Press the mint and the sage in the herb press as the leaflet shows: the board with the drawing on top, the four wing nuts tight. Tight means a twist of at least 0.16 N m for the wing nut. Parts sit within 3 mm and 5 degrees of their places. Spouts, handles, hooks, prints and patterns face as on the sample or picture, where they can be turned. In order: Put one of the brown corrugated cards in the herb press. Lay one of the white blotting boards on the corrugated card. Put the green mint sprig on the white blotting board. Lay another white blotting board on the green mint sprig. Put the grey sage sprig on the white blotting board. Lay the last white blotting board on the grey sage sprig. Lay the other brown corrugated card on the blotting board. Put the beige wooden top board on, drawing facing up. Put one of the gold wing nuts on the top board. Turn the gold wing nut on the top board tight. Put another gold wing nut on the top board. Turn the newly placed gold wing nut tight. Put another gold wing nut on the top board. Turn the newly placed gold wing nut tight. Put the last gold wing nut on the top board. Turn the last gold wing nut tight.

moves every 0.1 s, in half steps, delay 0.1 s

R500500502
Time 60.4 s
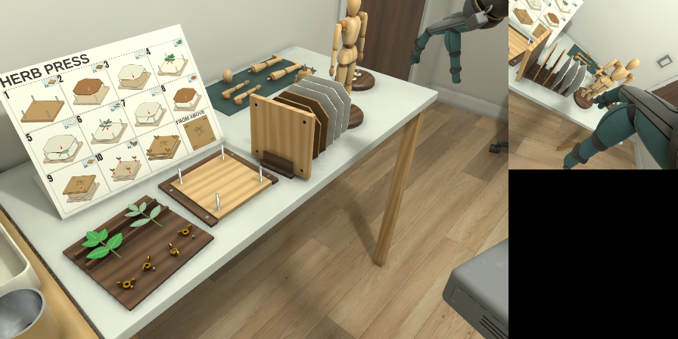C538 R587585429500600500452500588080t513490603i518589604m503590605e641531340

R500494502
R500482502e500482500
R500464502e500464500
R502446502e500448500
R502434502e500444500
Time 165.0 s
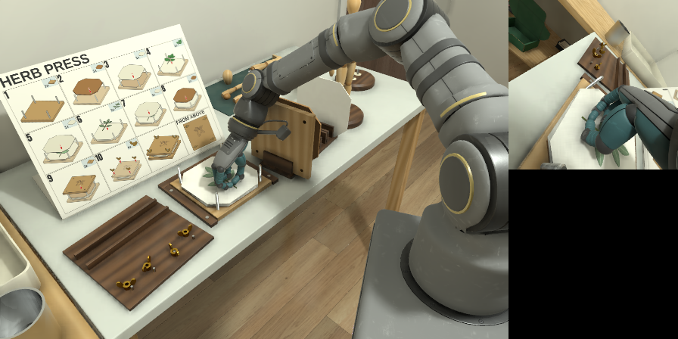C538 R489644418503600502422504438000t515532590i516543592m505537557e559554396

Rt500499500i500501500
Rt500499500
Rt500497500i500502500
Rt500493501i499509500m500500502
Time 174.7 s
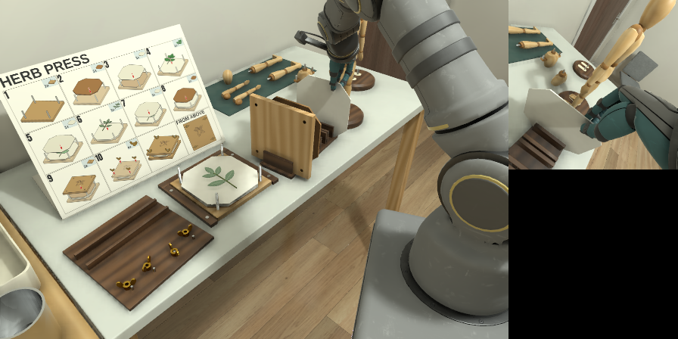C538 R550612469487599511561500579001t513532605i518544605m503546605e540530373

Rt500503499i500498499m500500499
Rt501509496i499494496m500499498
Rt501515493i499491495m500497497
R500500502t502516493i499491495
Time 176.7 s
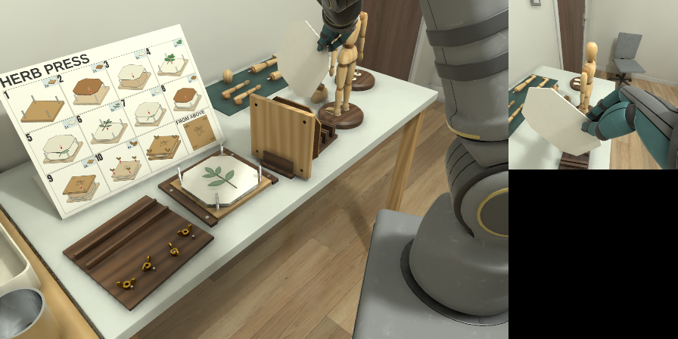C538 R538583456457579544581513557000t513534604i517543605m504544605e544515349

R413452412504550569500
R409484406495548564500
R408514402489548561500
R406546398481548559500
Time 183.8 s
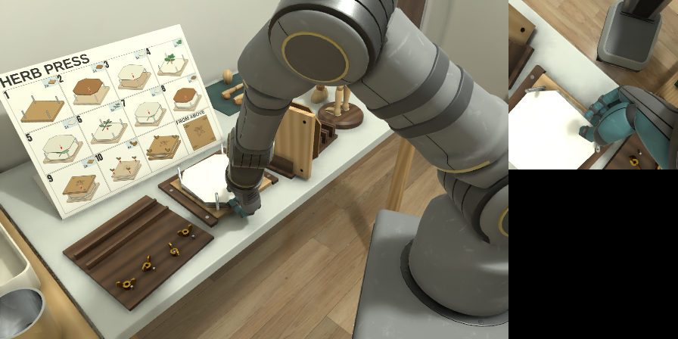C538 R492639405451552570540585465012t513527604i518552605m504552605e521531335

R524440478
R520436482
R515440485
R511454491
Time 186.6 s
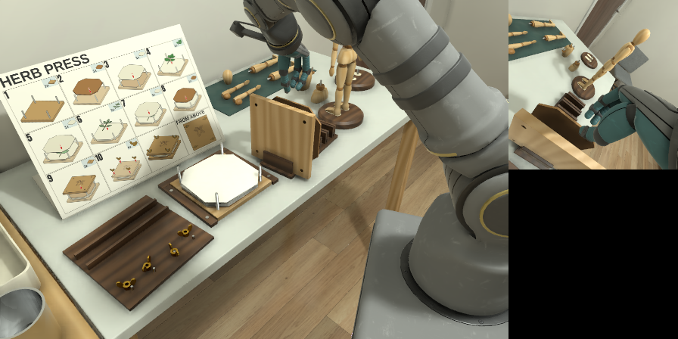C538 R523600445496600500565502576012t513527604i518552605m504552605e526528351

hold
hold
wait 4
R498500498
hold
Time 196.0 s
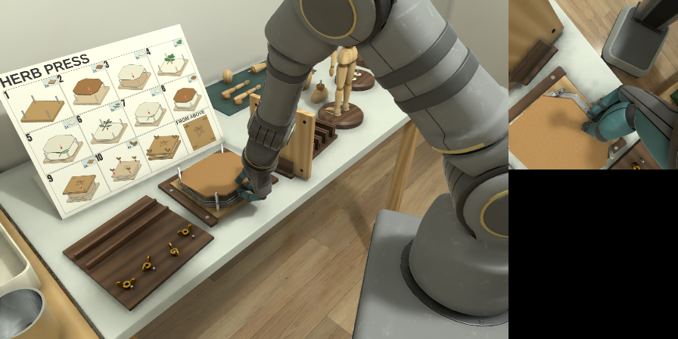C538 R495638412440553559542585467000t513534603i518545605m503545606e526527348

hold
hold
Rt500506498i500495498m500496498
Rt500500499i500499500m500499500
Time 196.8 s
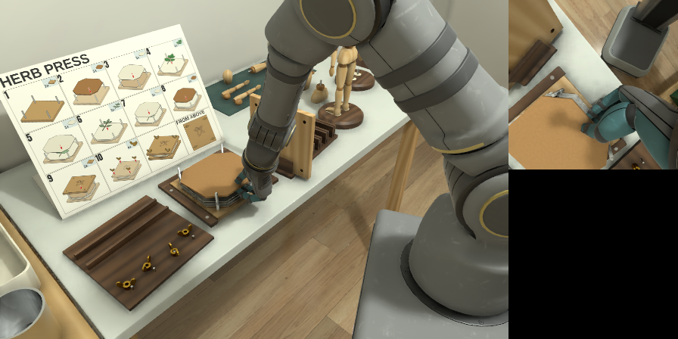C538 R495638411440553559542584467002t513532604i517547606m504547606e526527348

Rt500494500i500505499m500506499
Rt500496501i500504500m500505500
Rt500498501
hold
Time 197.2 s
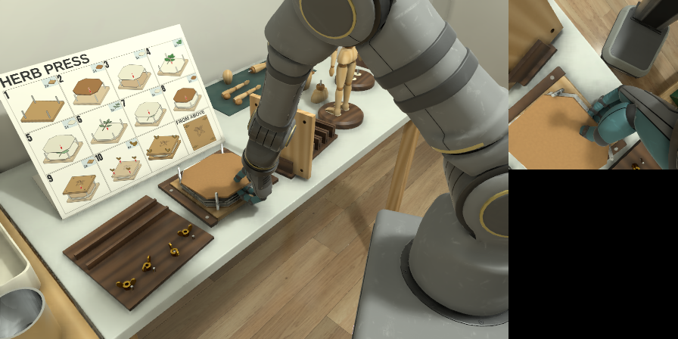C538 R495638411440553559542584467012t512527604i518552605m504552605e526527348

hold
hold
R504500496
R513500489
R517500485
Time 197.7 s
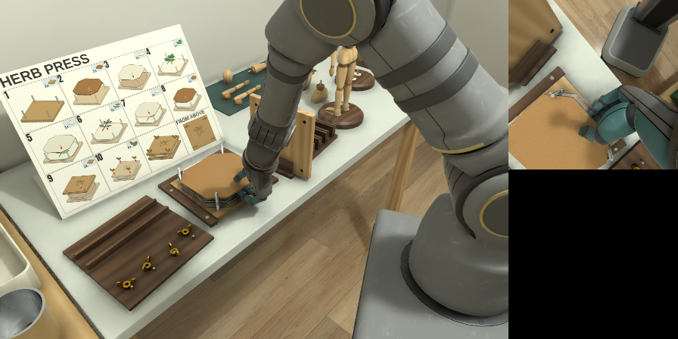C538 R495638411440553559542584467013t512527605i518552605m504552605e527527348

R515500487
R506500495
R498502502
R493502507
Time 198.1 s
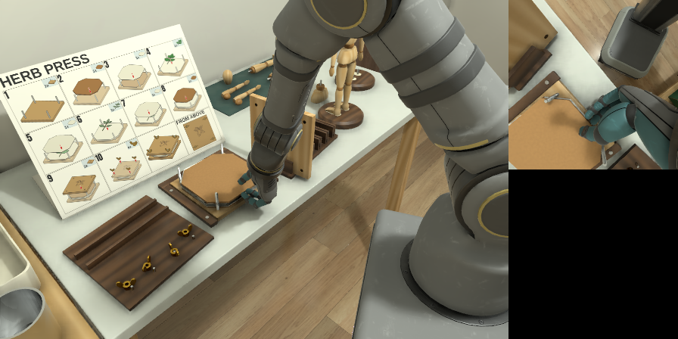C538 R498638409440553559542584467013t512527605i518552605m504553605e529525349

hold
R502494498
R513482489
R520464482
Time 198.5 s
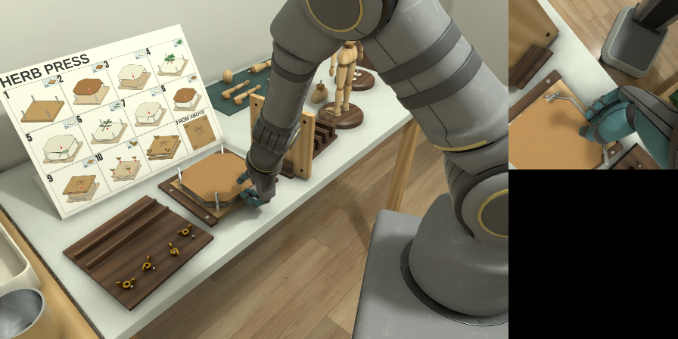C538 R497638410440553559542584467013t512527605i518552605m504553605e528526349

R522446478
R520436480
R517438483
R513450489
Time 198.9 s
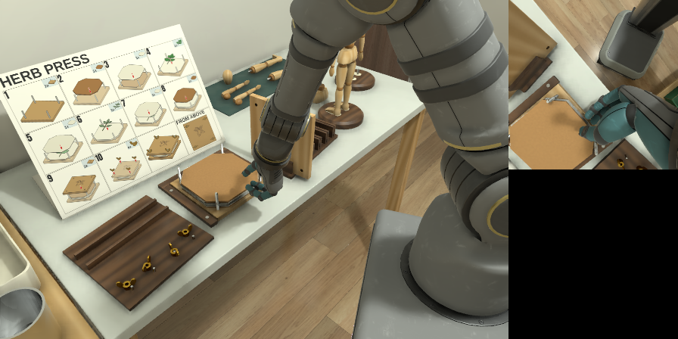C538 R500629406439553559542585467013t512527605i518552605m504553605e533520343

R509464493
R504478496
hold
hold
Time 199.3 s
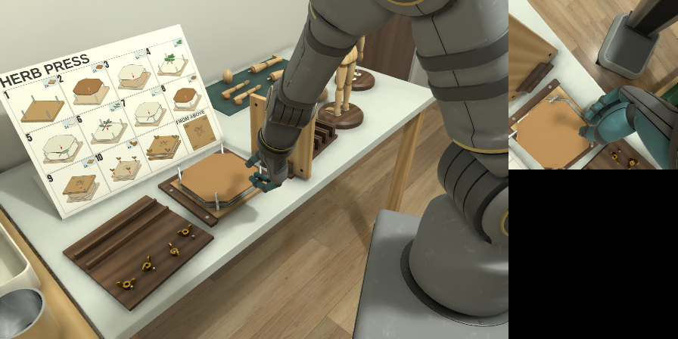C538 R502624405440553559542584467013t512527605i518552605m504553605e538517338

hold
hold
R510502495498500506500
R519504490493500509500
R527508488487502517500
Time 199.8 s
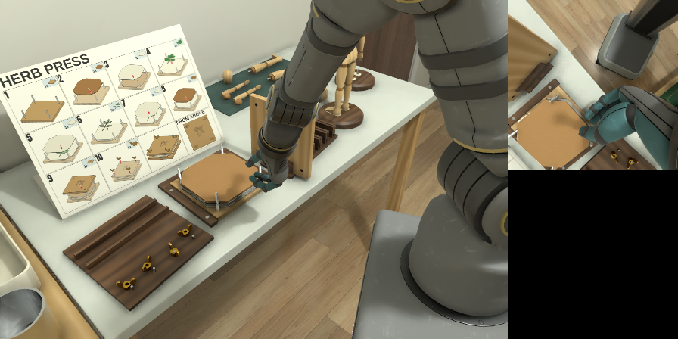C538 R503624404439553559541585467013t512527605i518552605m504553605e539517338

R531512491480502524500
R533516495473502532500
R532516501469502540500
R532518505464502547500
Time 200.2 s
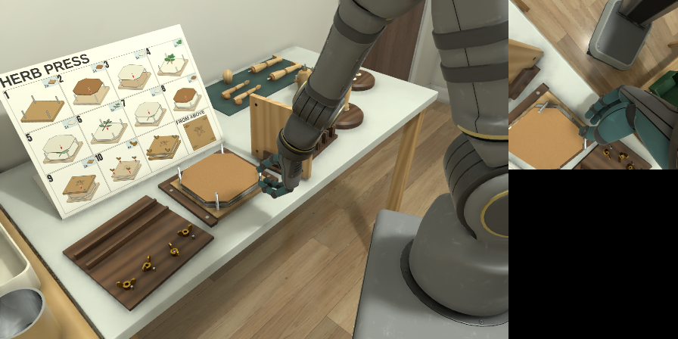C538 R508626402433551554529585456013t512527605i518552605m504553605e545514345

R531520509459504553500
R533522511457504555500
R533520511455504556500
R531522511455504556500
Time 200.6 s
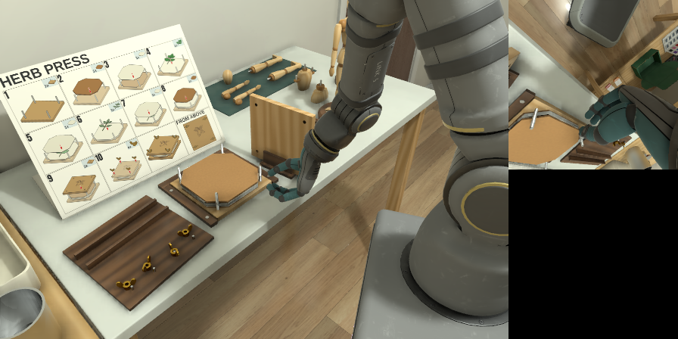C538 R512629403421541545505578437013t512527605i518552605m504553605e543519356

R529522510455504556500
R527522512455506556500
R525522512455506556500
R521520514457504553500
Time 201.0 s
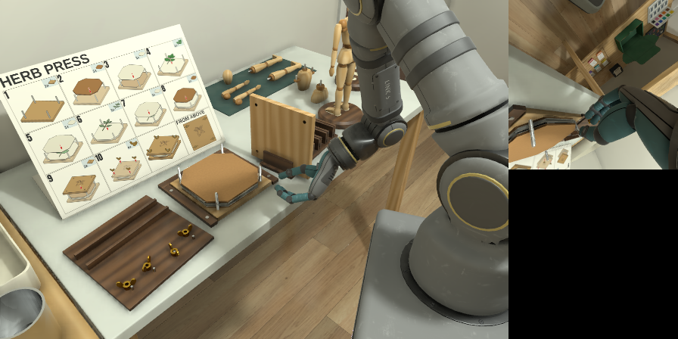C538 R517632405411525539481557420013t512527605i518552605m504553605e541531375

R515518513462504547500e528592577
R509514513469504540500
R505512512473502532500
R501510512480502524500
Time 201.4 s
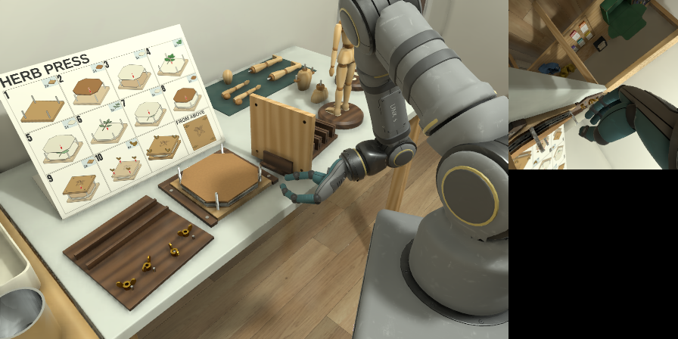C538 R519635407408510537468532411013t512527605i518552605m504553605e545546389

R499508512487502517500e526534524
R497504508e521516514
hold
R498500500498500502500
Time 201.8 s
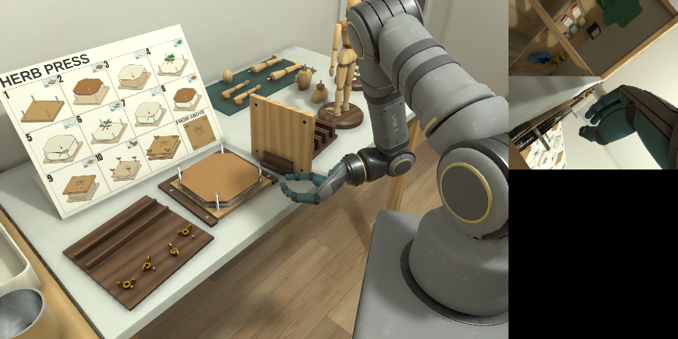C538 R519636409407504537464522409013t512527605i518552605m504553605e549553393

hold
hold
hold
R498494500508498499500t500494500i500505501m500505500
R498488502518496498500t500489500i500511501m500511500
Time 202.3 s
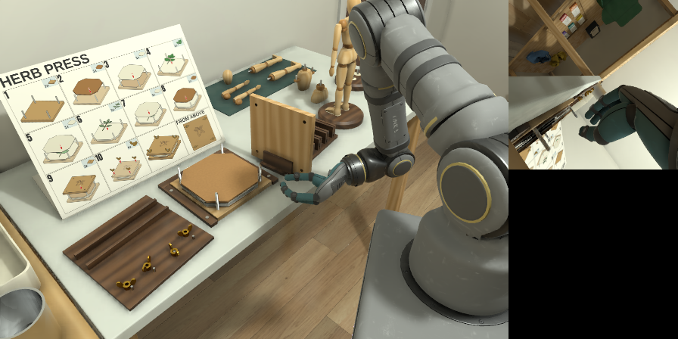C538 R519636409407503537464521409013t512527605i518552605m504553605e550553394

R496478502537490495500t500484500i500515500m500515500
R494468501553486494500t500482500i500517500m500517500
R492458501571480492500t500481500i500518500m500518500
R490450501583476491500t500482500i500518500m500518500
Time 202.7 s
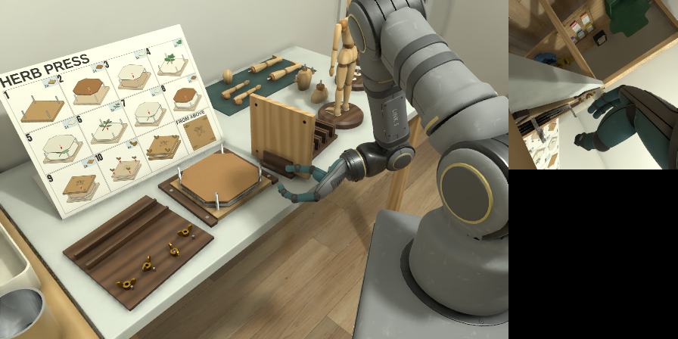C538 R519633409406499534468537413043t512512605i518567606m504568606e549549391

R488448501591472490500t500483498i500513499m500516499
R484448503593470490500i500509498e483428440
R480454502593468490500e483434438
R476460502593464488500m500502500
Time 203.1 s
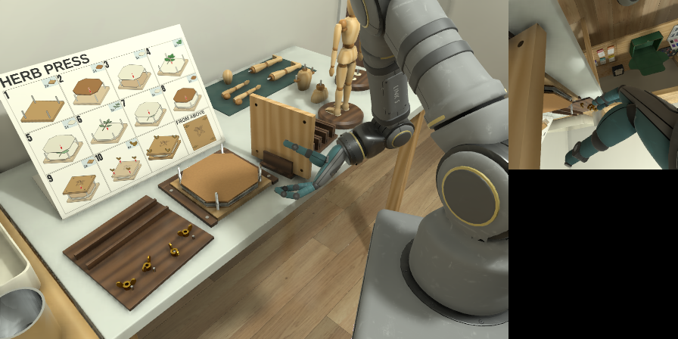C538 R517624408402492517483576437080t512491604i518586605m504588605e547537384

R468468503591462488500
R462476503589458487500
R453484504587454487500
R449490506585450487500
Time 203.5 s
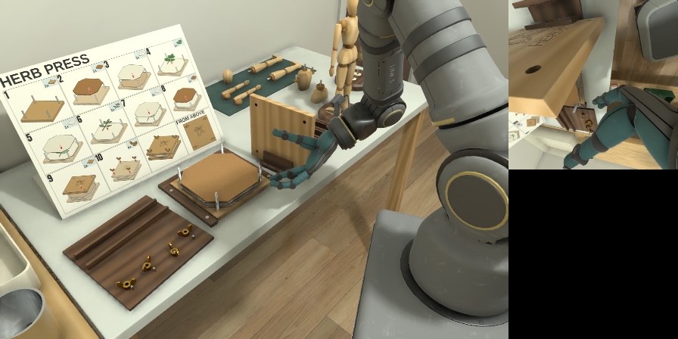C538 R512619408400496493497598481080t512489603i518587605m504590605e545528374

R443496507584446485500
R441500509582444485500
R439504511580442483500
R437504513576440480500
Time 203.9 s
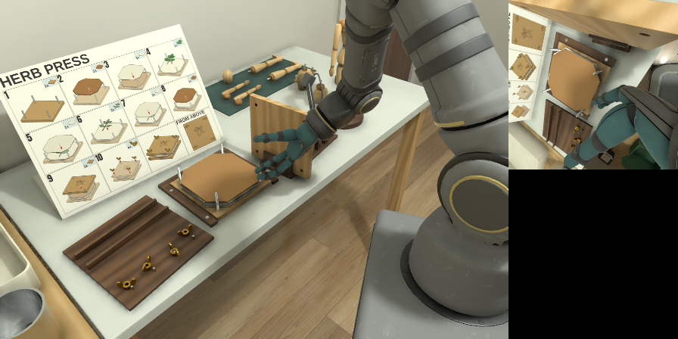C538 R504619408407514466503596529080t512489603i518587605m504590605e542525368

R436506517574438478500
R438506523572436478500
R440508527570434476500e463512481
R443510531568432474500
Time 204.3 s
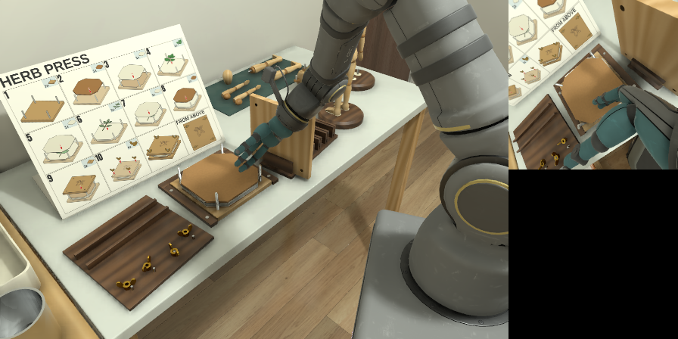C538 R494620410426542448496575566080t512489603i518587605m504590605e539524363

R445512536567430471500
R447514540563430469500
R446514546561430469500
R448516548561430467500
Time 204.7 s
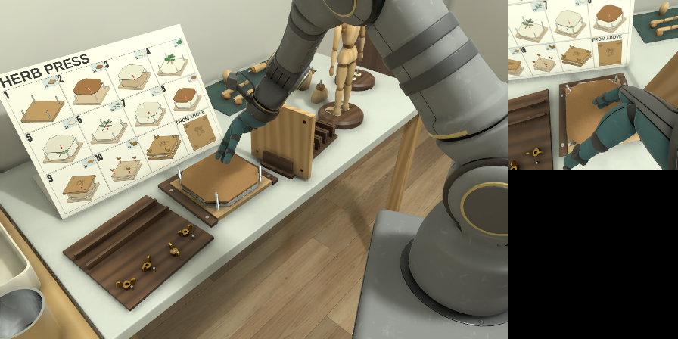C538 R486623415456572446475548584080t512489603i518587605m504590605e532528361

R448516548559430467500
R450516546557430465500
R456516543551436468500
R465514537545446472500
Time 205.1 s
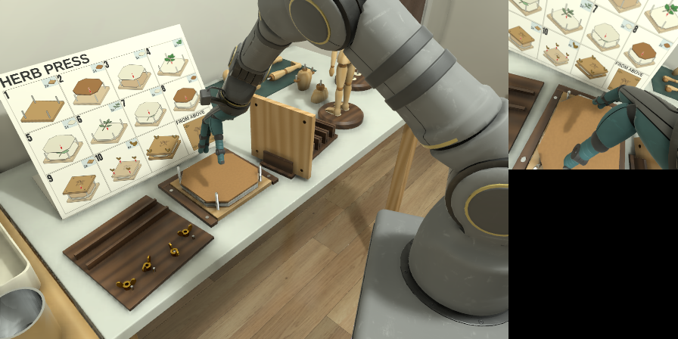C538 R479627424491593463449527581080t512489603i518587605m504590605e525534361

R474510528532460479500
R482506519521472484500
R491504511513484491500
hold
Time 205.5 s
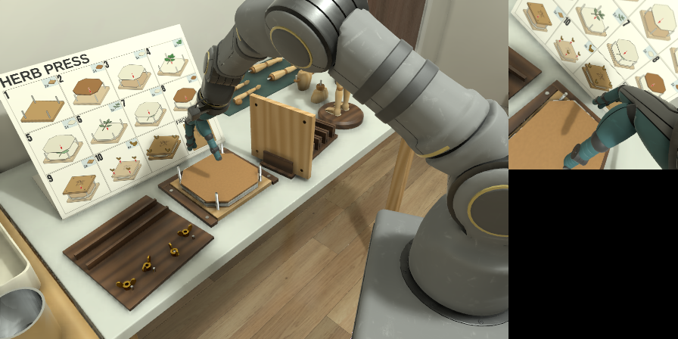C538 R475629429512598484432520570080t512489603i518587605m504590605e520539360

R500500502
hold
hold
R500506500
R500514502
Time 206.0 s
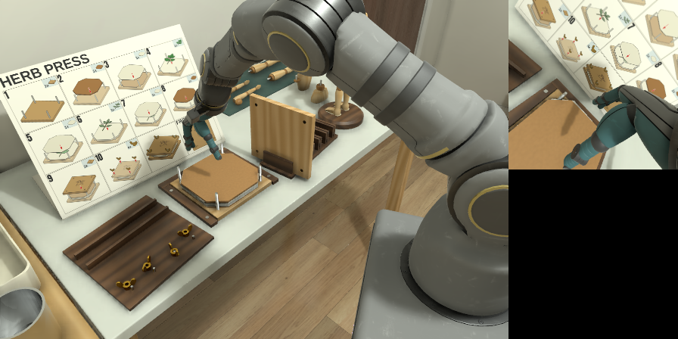C538 R475629430514598487430519569080t512489603i518587605m504590605e520540360

R502528502
R502540504e491522509
R504548504500502502500
R504548502
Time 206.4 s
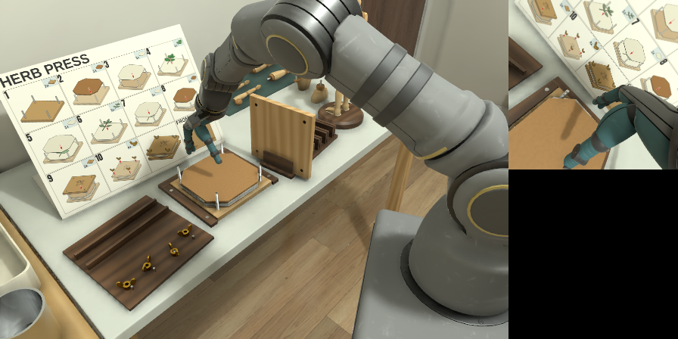C538 R475633430514598487430519569080t512489603i518587605m504590605e519542361

R506536499
R506522495500500500500
R508510495
R506504495
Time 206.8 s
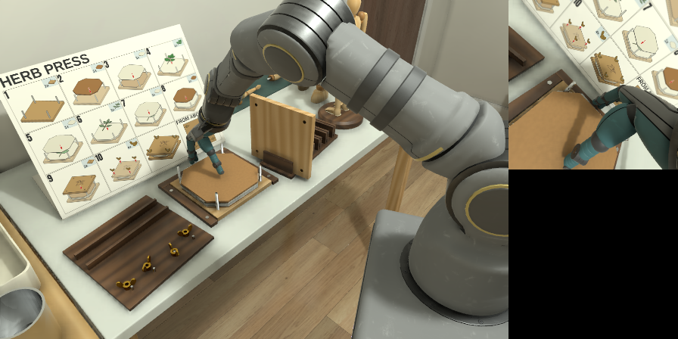C538 R475640430513598487430519569080t512489603i518587605m504590605e519544363

hold
hold
hold
R502500498
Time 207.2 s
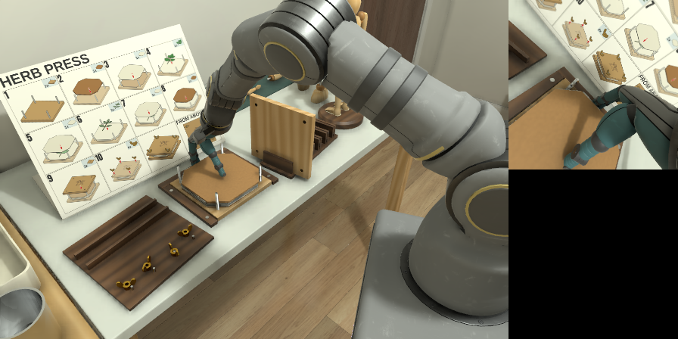C538 R476640430513598487430519569080t512489603i518587605m504590605e519544363

hold
R502502498
R502502498
R502502498
hold
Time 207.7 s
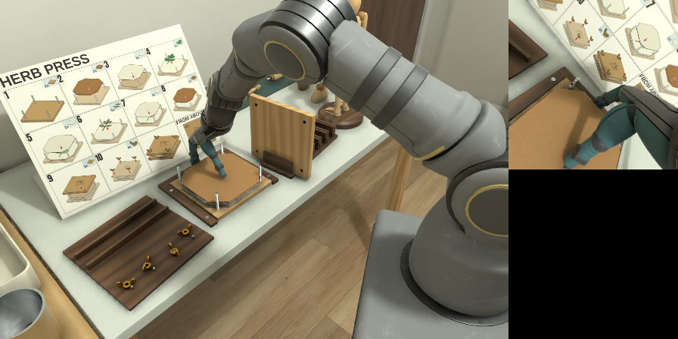C538 R476640429513598487430519569080t512489603i518587605m504590605e519544363

hold
hold
R498496504
R496490506
R493474507
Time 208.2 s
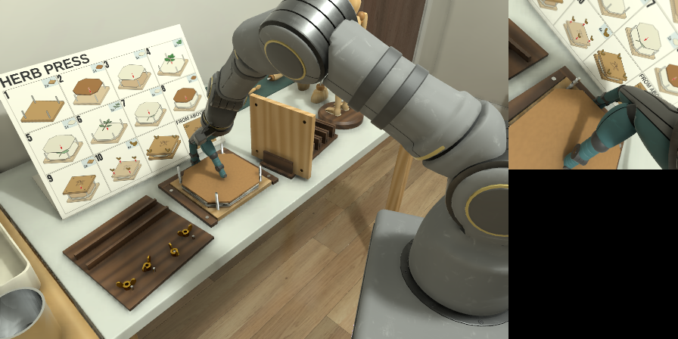C538 R476640429513598487430519569080t512489603i518587605m504590605e519544363

R496458506
R498452504
R500456500
R500470500
